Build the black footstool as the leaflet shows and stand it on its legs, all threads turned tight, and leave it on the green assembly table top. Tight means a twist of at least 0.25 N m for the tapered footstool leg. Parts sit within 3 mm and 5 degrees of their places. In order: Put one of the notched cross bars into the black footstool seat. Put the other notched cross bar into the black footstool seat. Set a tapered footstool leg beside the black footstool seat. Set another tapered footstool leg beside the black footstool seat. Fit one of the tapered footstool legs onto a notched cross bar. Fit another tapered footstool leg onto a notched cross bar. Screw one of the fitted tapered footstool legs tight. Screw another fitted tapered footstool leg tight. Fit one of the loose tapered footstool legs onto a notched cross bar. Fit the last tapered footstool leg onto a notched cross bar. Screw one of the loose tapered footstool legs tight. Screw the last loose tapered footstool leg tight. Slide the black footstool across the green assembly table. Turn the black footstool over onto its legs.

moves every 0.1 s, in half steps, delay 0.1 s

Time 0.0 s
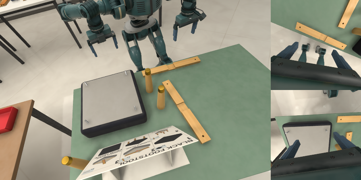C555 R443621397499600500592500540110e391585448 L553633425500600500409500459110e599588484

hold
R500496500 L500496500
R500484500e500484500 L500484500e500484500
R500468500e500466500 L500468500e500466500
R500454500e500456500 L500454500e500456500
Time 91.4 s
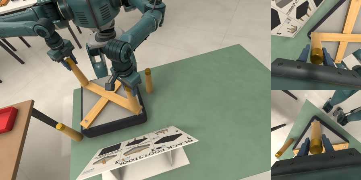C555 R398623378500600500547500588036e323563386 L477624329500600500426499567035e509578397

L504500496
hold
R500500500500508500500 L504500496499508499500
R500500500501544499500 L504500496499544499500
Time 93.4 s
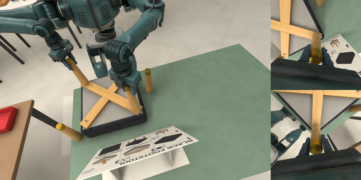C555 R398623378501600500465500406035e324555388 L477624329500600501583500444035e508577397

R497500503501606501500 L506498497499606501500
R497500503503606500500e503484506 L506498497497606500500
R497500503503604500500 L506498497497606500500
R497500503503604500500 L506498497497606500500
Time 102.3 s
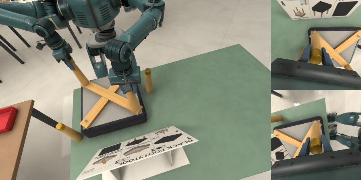C555 R398623378500600499477501597034e328542392 L477623328500600500400500500034e509577397

hold
hold
hold
hold
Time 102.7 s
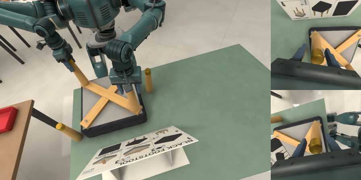C555 R398623378500600500478500598065e329542392 L478624329500600500400500502065e509577397

hold
hold
R500486500 L500484500
R500466500500498500500 L500466500
R500438500500496500500 L499438501500496500500
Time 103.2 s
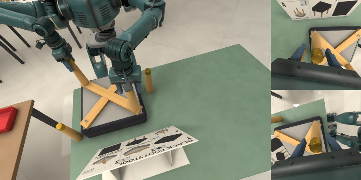C555 R398621378500600500478500598065e328542392 L478621329500600500400500502065e509576397

R498422496500490500500 L503422506501486499500
R495442476500472500500 L512436525501466499500
R495474451500452500500 L519464549500444500500
R494508425500442500500e508520477 L533494573500430500500
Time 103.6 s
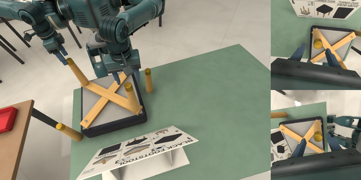C555 R397608374500600500463500593065e326540396 L479608333500600500401500484065e509569398

R491532408500436500500 L540512588500422500500
R488544403499432501500 L540522597500416500500e595500563
R487546398497428500500 L540526597503412500500e586496569
R488544400497426500500 L539530593503410500500
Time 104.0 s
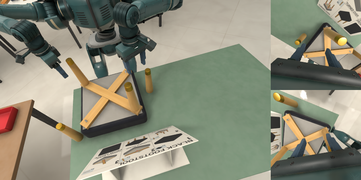C555 R395615355500600501424499564065e329546389 L487610351501600499428500431065e529570409

R489544401497426500500 L536536584501412501500
R488544400497426500500 L531552577501414501500
R488544400497426500500 L527566567501418501500
R489544398497428500500 L521582550501424501500
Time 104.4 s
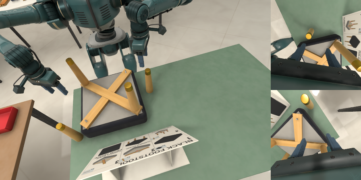C555 R393624333500600501401500514065e334555381 L494619369500600499485499401065e543573423

R489544401497434500500 L513588532501434501500
R489544401497438500500 L508572521501452501500
R490542407497446500500 L505546513501472501500
R493532429497460500500 L503522506500488500500
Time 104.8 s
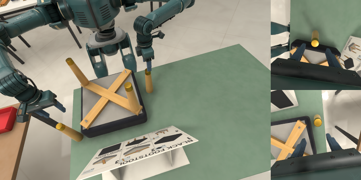C555 R391633312500600501406501466065e345565373 L497635376500600500528500404065e549581430

R496522455497476500500 L501506501500496500500
R497510477497490500500
hold
R501500499
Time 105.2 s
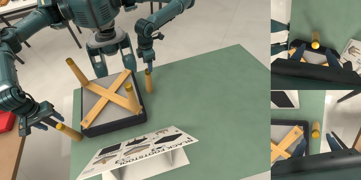C555 R390637303500600500413500452065e355571369 L497637376500600500531500405065e549582431

hold
R501502499 L500502500
R500512500 L500512500
R501526501 L500526500e500504500
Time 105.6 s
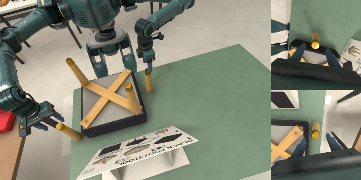C555 R390637303500600500412500452065e355571369 L497637376500600500531500405065e549582431

R501546501 L500546500e499512499
R501560501 L499560499e499522499
R499564501 L499562499e497524497
R499556501 L500556500e497518497
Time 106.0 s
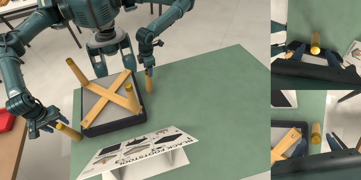C555 R390648304500600500412500452065e355576369 L497648376500600500531500405065e549585431

R500540500 L500540500e497514497
R500524500 L500524500
L500510500
hold
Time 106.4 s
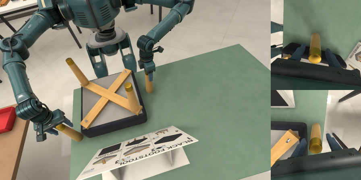C555 R390656304500600500412500452065e356581369 L497656376500600500531500405065e548588430

R500500500
hold
R500500500500498500460 L500500500500500500460
R500500500500498500460 L500500500500500500460
R500500500500500500460 L500500500500500500460
R500500500500502500460 L500500500500500500460
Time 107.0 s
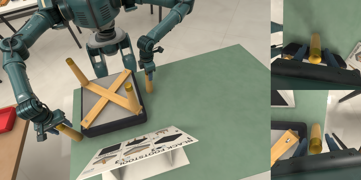C555 R390656304500600500413500451049e356581369 L497656376500600500531500405048e548588430

R500500500500500500460 L500500500500500500460
R500500500500500500464 L500500500500500500465
hold
hold
